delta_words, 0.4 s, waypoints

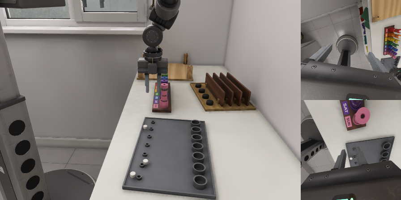R 10 343 832, 0 100 0, 100 0 -6, 31. L -296 55 1279, 0 100 0, 85 0 -52, 110. Camera 473, 0 42 91, 100 0 0

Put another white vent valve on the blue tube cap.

R left 26 down 79 near 98 tipaway 0 L right 0
